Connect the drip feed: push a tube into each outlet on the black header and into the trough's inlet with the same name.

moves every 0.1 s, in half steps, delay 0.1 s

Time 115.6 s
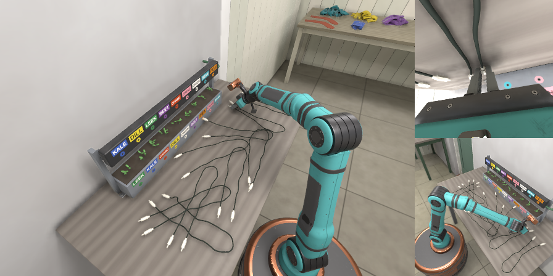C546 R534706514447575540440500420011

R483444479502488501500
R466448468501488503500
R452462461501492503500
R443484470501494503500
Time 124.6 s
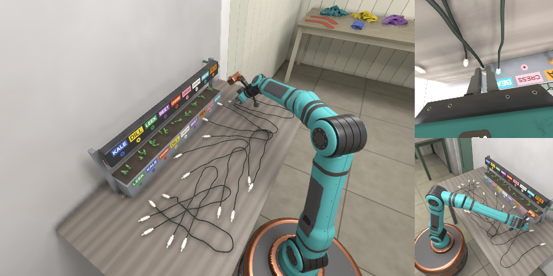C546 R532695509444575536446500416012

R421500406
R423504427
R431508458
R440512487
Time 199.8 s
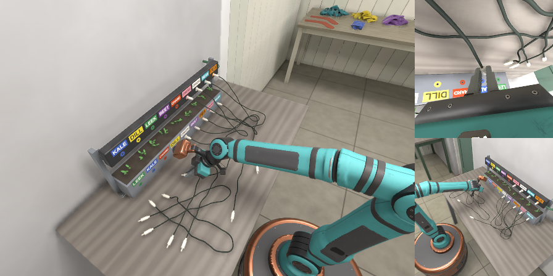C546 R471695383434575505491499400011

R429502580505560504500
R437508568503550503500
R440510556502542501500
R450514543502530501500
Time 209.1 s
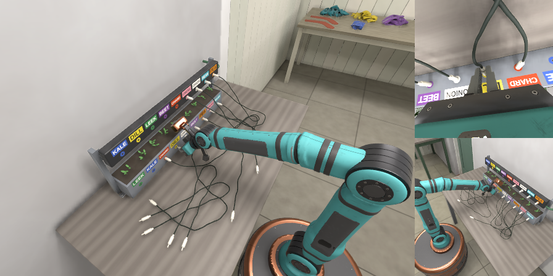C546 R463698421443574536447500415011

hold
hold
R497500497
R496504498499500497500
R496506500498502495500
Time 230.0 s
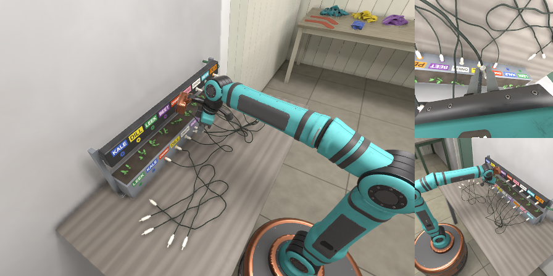C546 R481658414465594505483499401012

R397450531502552501500
R405464532502546501500
R421482531502538501500
R435498528502530501500
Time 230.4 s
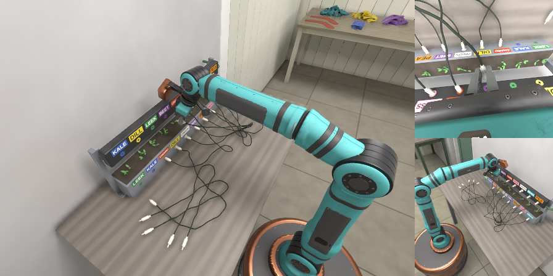C546 R464651420469594516455500411012

R455506524502520501500
R469506517502512501500
R481504509
R489500504
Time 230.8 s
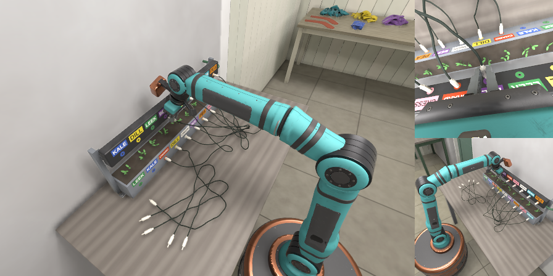C546 R457652424470593519447500415012

hold
hold
hold
R496502500
R492504503500498500500
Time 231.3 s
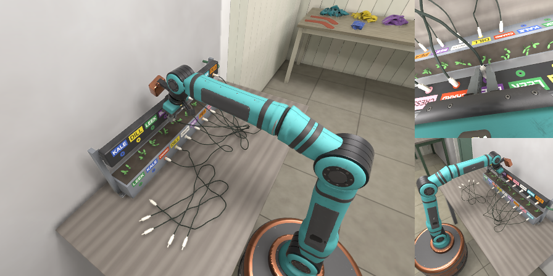C546 R457652425470593519447500415012

R487504505
R487500505
R484498506
R483498508
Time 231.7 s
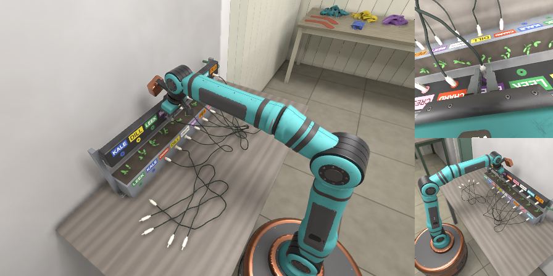C546 R454652426470594519447500415012

R480500511501500503500
R475502513502500505500
R474504515504500506500
R469504517505502509500
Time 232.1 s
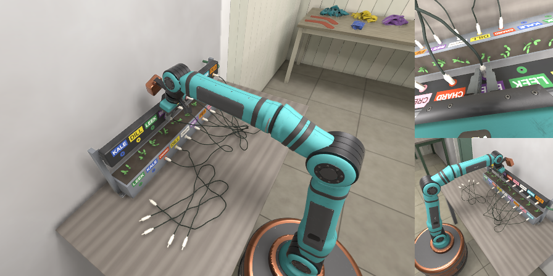C546 R453652427471594518448500415012

R469506517507502510500
hold
hold
hold
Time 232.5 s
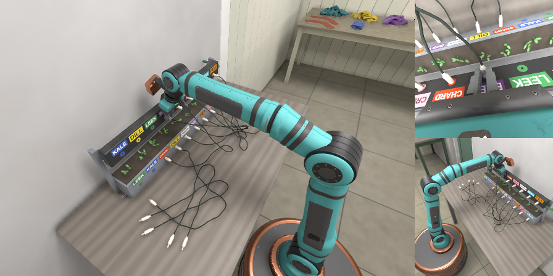C546 R452652427470594518447500415011

R491502505504500506500
R502500496501500503500
R504500495
R504500495502500501500
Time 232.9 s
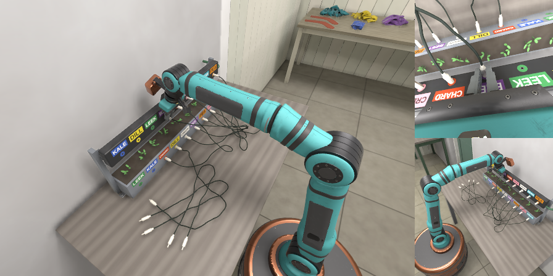C546 R452652427470594518447500415011

hold
hold
R502498495501500498517
hold
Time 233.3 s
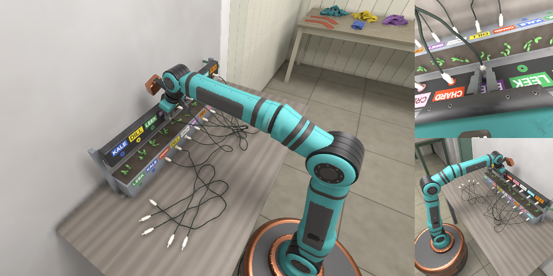C546 R452652427469593519447500415014

R502496495
R502496496
R507492494500498500500
R515486487500496500500
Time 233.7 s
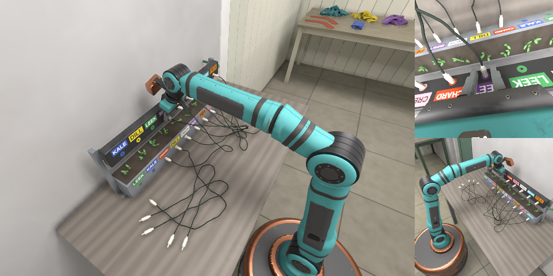C546 R453651427470593519448500415028

R527474475500490500500
R538468460500484500500
R544468436501478503500
R544478417501470503500
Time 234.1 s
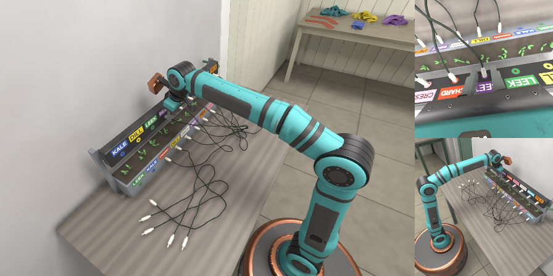C546 R459647421468593516455500411028

R537492392502464505500
R533506377502458505500
R527518365501456507500
R523526364499454506500
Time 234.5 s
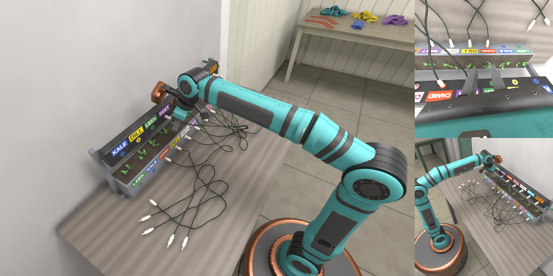C546 R465647400462592509478501402028

R521532365499454506500
R519538364499454508500
R519542364499454508500
R518548366497452507500
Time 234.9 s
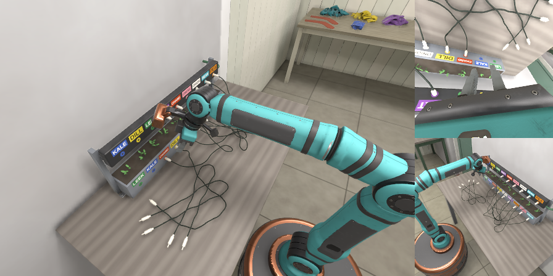C546 R469653377456590498507500400028

R515552369497452507500
R512558370497454507500
R509562371497454507500
R508568374495454507500
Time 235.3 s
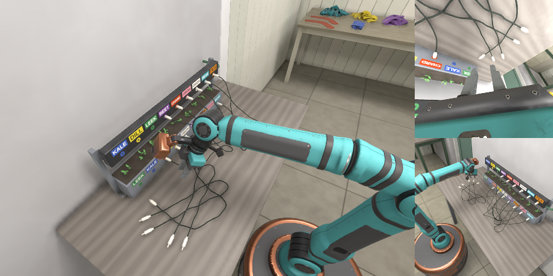C546 R472662356455588486532500405028

R506572378495454507500
R505576380496456505500
R504580382496456505500
R502582387494456504500
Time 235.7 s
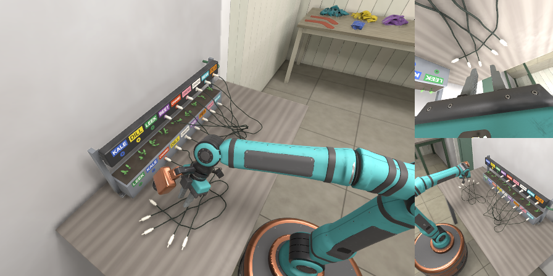C546 R473676332459586470559501420028

R502584402494458504500
R500580421494460504500
R502570446497464503500
R501556468497472501500
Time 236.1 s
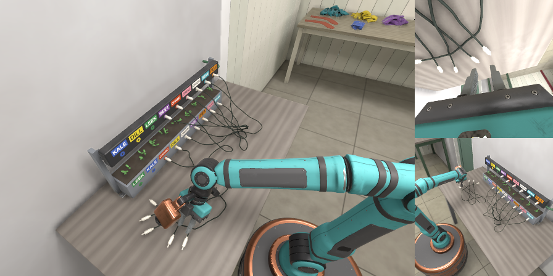C546 R474689318465584459576500435028

R502538486498482499500
R501522494498490499500
R499510497
hold
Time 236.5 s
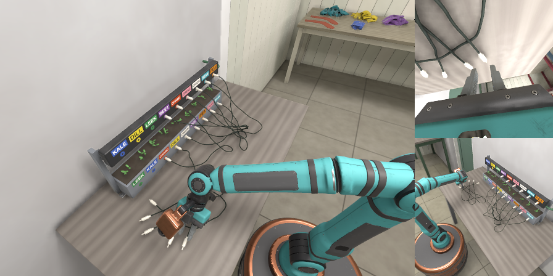C546 R474696316469584455583500444028

hold
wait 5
R499508497499500502500
R498518495497500503500
R497532492493500506500
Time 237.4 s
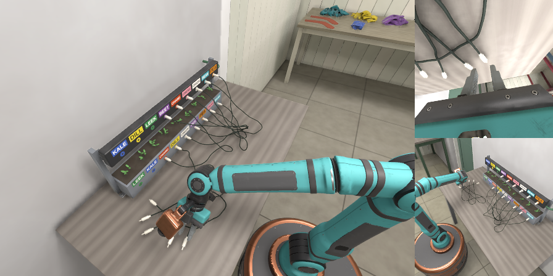C546 R474696316469584454583500444028

R494540489490500507500
R494544489490500507500
R494540489491500505500
R496530489
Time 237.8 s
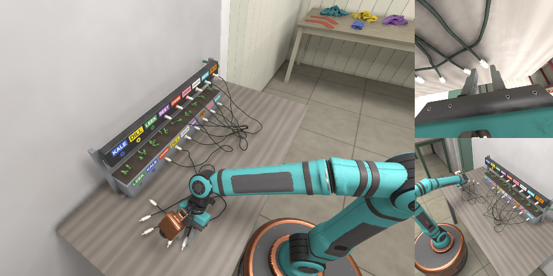C546 R473704315466579450583500444028

R497518492
R499508493499500502500
hold
hold
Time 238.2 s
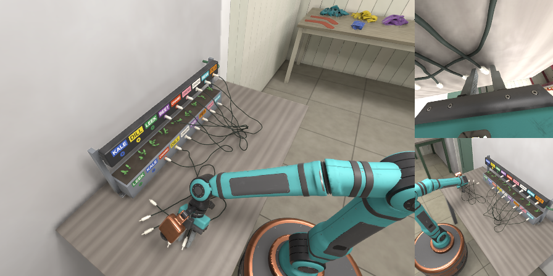C546 R473707314465578448583500444029

R499502497500500500471
hold
hold
hold
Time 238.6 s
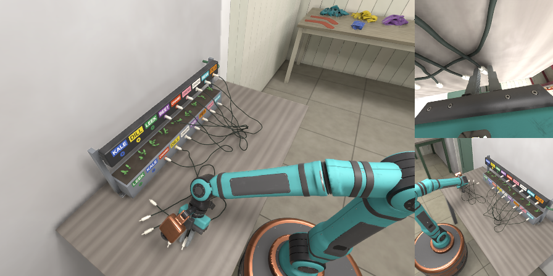C546 R473707314465578448583500444012

hold
hold
R499492497501504498500
R498480499501510498500
R494460508502520501500
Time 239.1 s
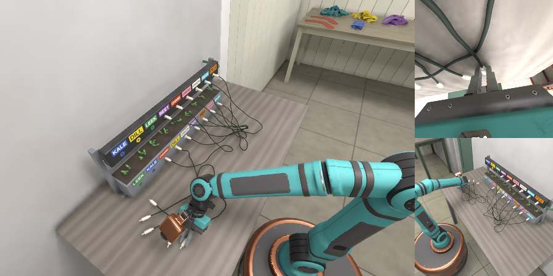C546 R472705314464578449582499442012

R489448519501532503500
R481448544499546502500
R469460569499556502500
R460476596499564502500
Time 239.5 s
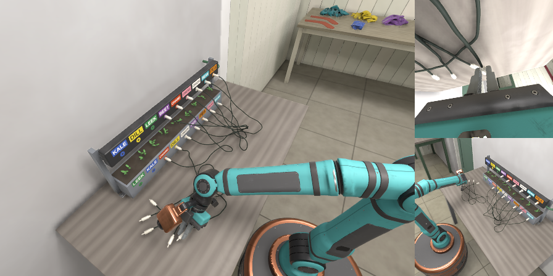C546 R470698319454578457568499427012

R453488615500570504500
R450496627500574504500
R451500631500576504500
R452500632503576503500
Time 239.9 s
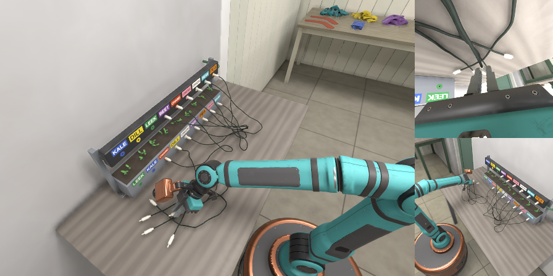C546 R461695343438576482526499403012

R455500631503574503500
R455498627503572503500
R457500621503570503500
R457502612505564504500
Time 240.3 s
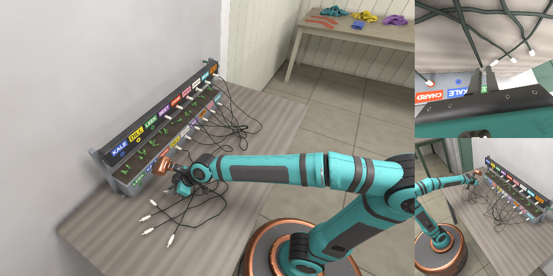C546 R454695363435575508487499401012

R456506603505558504500
R455510583504548502500
R455512561502536501500
R461514539502524501500
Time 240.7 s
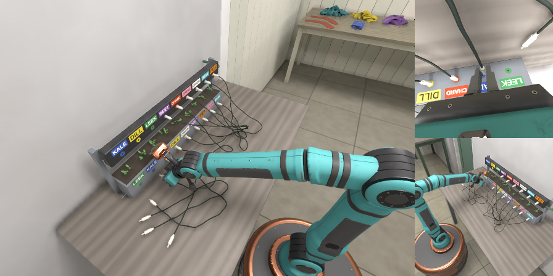C546 R445696382441574532452499412011

R470510524502514501500
R481506513
R489502506
hold
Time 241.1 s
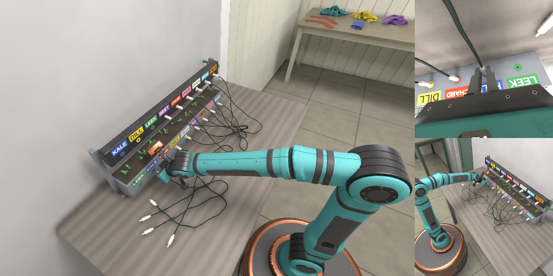C546 R440698385442574536447500415011

hold
hold
R496502498
R496502500
R493504501
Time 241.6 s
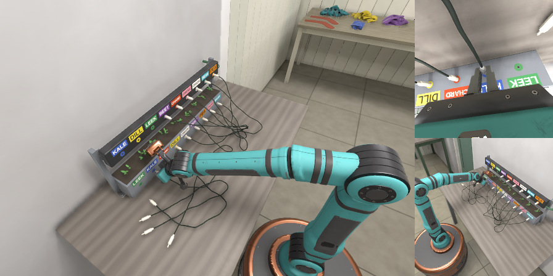C546 R440698386442574536447500415011

R493504501
R490504502
R489502504
R486500507
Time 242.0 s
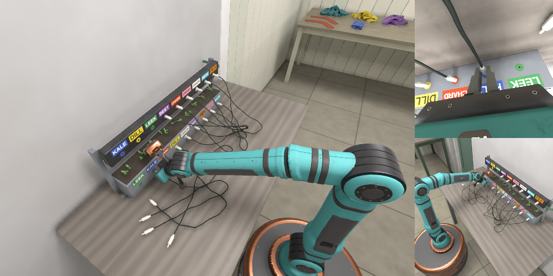C546 R438698386442574536447500415011

R483500508502500501500
R480500511
R475504513505500504500
R474504515504500506500
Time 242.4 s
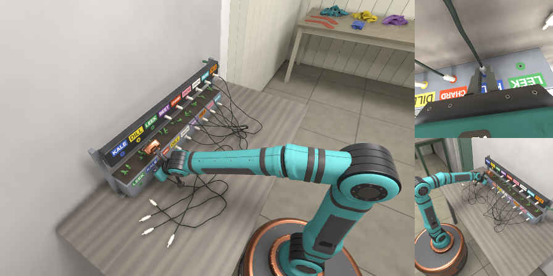C546 R437698388443574536447500415011

R469506517
R471506516504500506500
R474506515
R477506512
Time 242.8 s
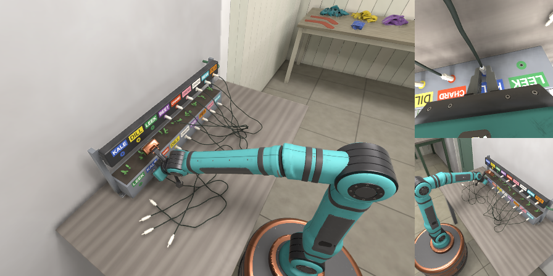C546 R435698388442573536447500415011

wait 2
R489504504503500503500
R501500498500500500500
R503500497
R503500497
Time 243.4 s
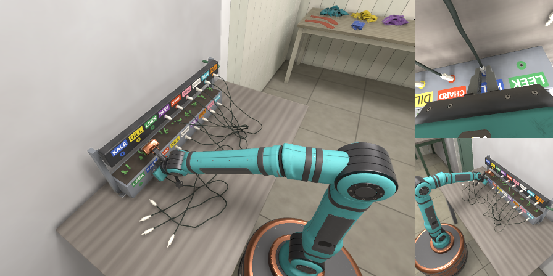C546 R435698388442573536447500415011

hold
hold
R502498496500500500517
hold
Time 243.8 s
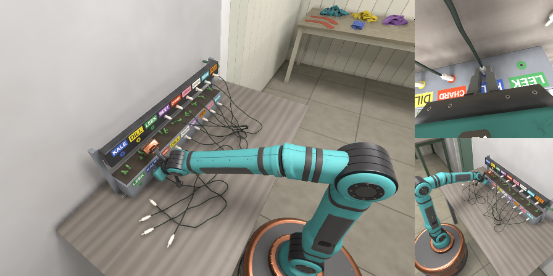C546 R435698388442573536447500415011

R502496496
R502496496
R508492492
R515486487
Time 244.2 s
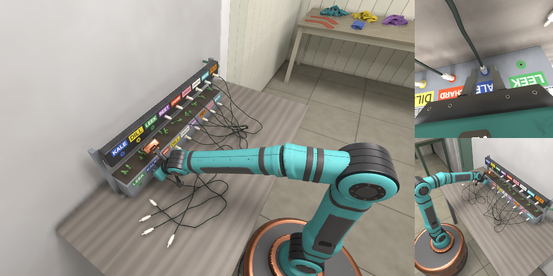C546 R436698388442573536447500415028

R528474475
R540464463499500497500
R552458442495500491500
R556458422491500485500
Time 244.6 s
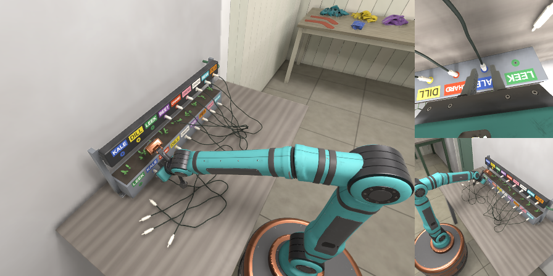C546 R442693384443574535447500415028

R552466398485500476500
R540476384480500467500
R515494378475500458500
R489510386474500456500
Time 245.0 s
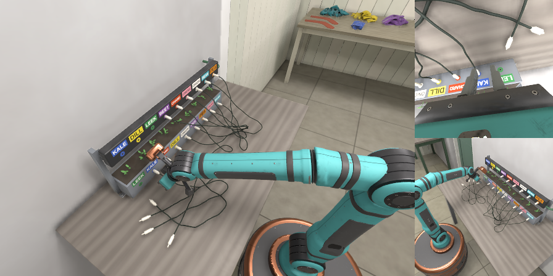C546 R451687366455585528447500415028

R461526410475500458500
R445534443478500466500
R443536477486498478500
R451532498491498490500
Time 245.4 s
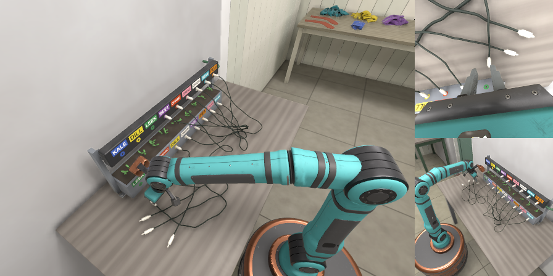C546 R443692352478597514447501415028

R467520505
R480514506498500499500
hold
hold
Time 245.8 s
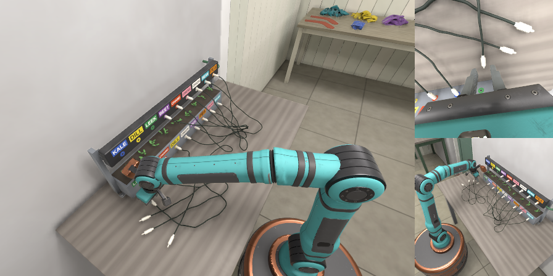C546 R438695353480597512448500415028

hold
hold
R499508497
R498518499500502500500
R496534500501504498500
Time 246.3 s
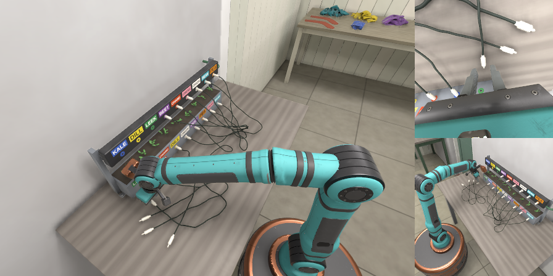C546 R438696353479597512448500415028

R495544502
R493548501500504500500
R496544500500504500500
R496534498
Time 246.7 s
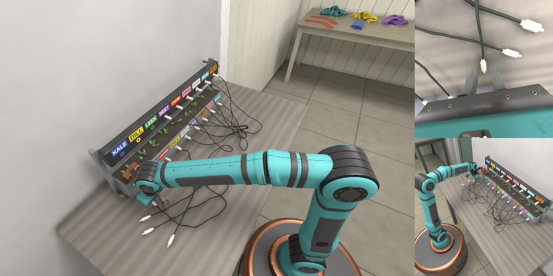C546 R437704354480597513446500416028

R498520499
R499508497
hold
R499500497500500500471
